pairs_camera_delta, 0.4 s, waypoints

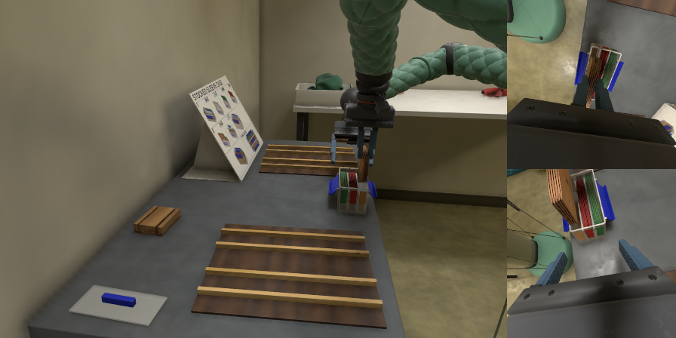R 288 -24 1169, -14 90 -41, -98 -7 19, 96. L 282 -39 1005, 0 94 34, -98 -7 18, 14. Base. Camera 1221, 0 -94 -35

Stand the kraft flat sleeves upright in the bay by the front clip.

R: position x=-2 y=+1 z=-2 rotation rx=+0.1 ry=+0.0 rz=-0.1 | L: position x=-2 y=+1 z=-2 rotation rx=+0.1 ry=+0.0 rz=-0.1 grip=-14 | base forward=+0 left=+0 turn_left=+0.0
